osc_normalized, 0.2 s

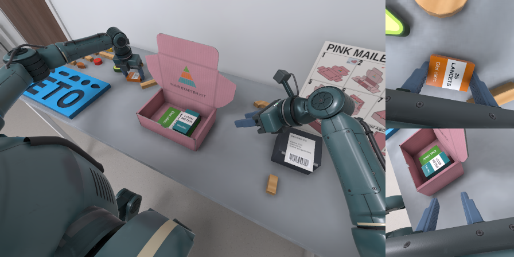R 473 -235 910, 13 68 -72, 93 -35 -16, 40. L 623 339 775, 16 5 -99, 31 -95 0, 71. Base. Camera 114 -257 1303, 53 29 -80, 46 -89 -1

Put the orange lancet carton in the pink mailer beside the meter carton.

[0.175, 0.053, 0.103, 0.126, -0.128, 0.243, 0.30, 0.000, 0.000, 0.000, 0.000, 0.000, 0.000, -0.21, 0.000, 0.000, 0.000]
